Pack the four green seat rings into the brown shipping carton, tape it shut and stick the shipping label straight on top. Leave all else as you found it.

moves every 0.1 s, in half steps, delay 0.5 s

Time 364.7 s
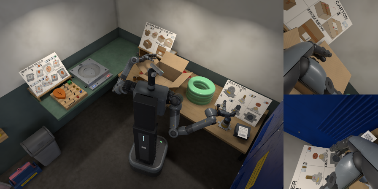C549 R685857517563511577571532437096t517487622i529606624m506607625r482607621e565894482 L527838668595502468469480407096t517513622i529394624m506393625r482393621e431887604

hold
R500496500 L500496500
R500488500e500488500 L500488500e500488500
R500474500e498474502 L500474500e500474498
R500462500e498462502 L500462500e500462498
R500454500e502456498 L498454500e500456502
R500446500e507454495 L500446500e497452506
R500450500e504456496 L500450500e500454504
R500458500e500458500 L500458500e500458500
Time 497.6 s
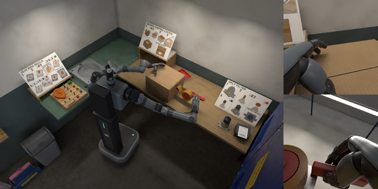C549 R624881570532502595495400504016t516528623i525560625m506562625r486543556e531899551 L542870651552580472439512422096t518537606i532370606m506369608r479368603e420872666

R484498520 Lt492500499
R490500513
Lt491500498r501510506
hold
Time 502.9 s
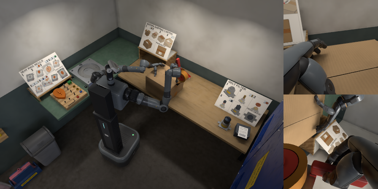C549 R579823613565538566426514565016t516529624i525560625m506563625r486543556e543877540 L542870651552580472439513422096t517537606i532370606m506369608r480370604e420872666

R479500526t508529489i499487495
R488500515502498500500
hold
hold
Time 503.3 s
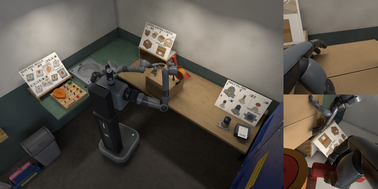C549 R574822619565538566426514565016t513529623i525559624m506564625r486543556e544877541 L542870651552580472439513422096t517537606i532370606m506369608r480370604e420872666

Rt510529490m500482492
R493502509 Lr501511507
R478500518t511530489
R467498528
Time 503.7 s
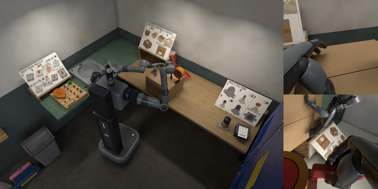C549 R569822623565537566425515565017t512529623i525559624m506565626r486543556e544876542 L542870651552580472439513422096t517537606i532370606m506369608r480370604e420872666

R462500536 Lt493500499
R461504540
R461504540t511530489
R472502531 Lr501510506
R486502517
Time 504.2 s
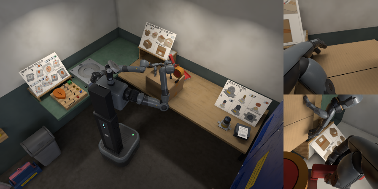C549 R567822625565537566425515565017t512528623i525559624m506564626r486543556e544876542 L542870651552580472439513422096t517537606i532370606m506369608r480369604e420872666

R499504506t512530489
hold
hold
L500490502
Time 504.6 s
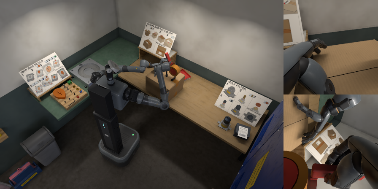C549 R558822632565537566426515565017t512528623i525559624m506564626r486543556e545874544 L542870651553580472439513422096t517537606i532370606m506369608r480370604e420872666

Rt513530489m500482491 L496464498
L481448476t497500499r501506503
L461450453500500498500t504501500r499494496e495488507
L456472447508500497500t506501500r499491494e487498509
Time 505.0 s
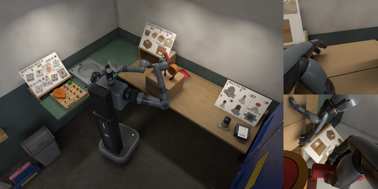C549 R556821634565537566425515565017t513528623i525559624m506564625r486543556e545873544 L542870651553580472439513422096t517537606i532370606m506369608r480369604e420872666

L461494449519502496500e487502507
Rt514531488 L472514459527504497500r500496497
L480524466533506496500t501500500r500498499
L482528466535506494500
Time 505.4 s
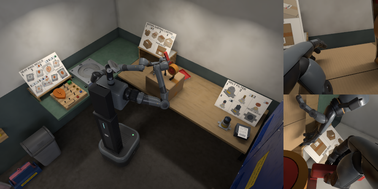C549 R556821634565537566425515565017t513528623i525559624m506564625r486543556e545873544 L539863648552580471439511422096t511536606i532370606m506369608r481379610e421870666

L482530466535506494500
L482530466535506494500
L482530466535506494500
L482530466535506494500e496498504
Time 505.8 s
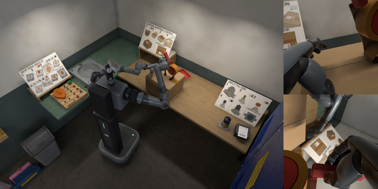C549 R556821634565537566425515565017t514528623i525559624m506564625r486543556e545873544 L532862639554582481438523425096t516537606i532370606m506369608r480370604e418870668

Rt515531488 L484532468535506494500e498494504
L484532466535506494500e500498502
L482532468535506494500e504498498
L483532470531506493500e504498498
